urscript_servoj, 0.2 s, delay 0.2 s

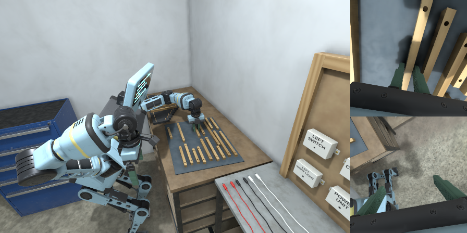R joints 66 138 1 110 144 -105 15, 272 -418 284, 0 0 -100, 0 -100 0, 110. L joints 131 34 -87 92 94 -96 155, 565 173 19, 1 0 -100, 99 13 1, 21. Torso joints 274. Base. Camera 429 -890 759, -1 87 -50, 100 -4 -8
servoj([1.1483, 2.4086, 0.0125, 1.9272, 2.5115, -1.8313, 0.2548]) # right
rq_move(0) # right
servoj([2.2851, 0.5985, -1.5139, 1.6010, 1.6491, -1.6776, 2.7092]) # left
rq_move(207) # left
set_torso([0.274])
set_base([0.000, 0.000, 0.0000])

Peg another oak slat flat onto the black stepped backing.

servoj([2.2843, 0.5987, -1.5139, 1.6024, 1.6480, -1.6764, 2.7096]) # left
rq_move(255) # left
set_base([0.000, 0.000, 0.0002])
